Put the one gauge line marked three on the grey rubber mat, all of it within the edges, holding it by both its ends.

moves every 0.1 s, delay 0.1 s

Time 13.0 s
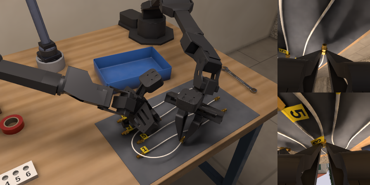C540 R519633378565567536452499588009 L532633359472586456586502450010

R504495495 L497498497
hold
R504491495
hold
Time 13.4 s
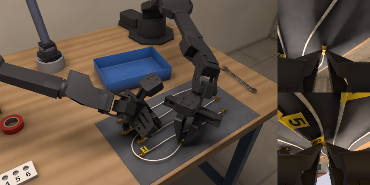C540 R519635378565567536452499588009 L532635359473586456586502450010

R503491496
hold
R503490496500501498513 L497493498498501499512
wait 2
L496491497
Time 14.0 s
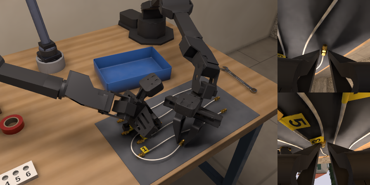C540 R519635378565567536452499588019 L532636359473586456586502450021

R503489496 L496489497
R502486496 L496487498
R501482495 L497482499
R499473494 L498473501
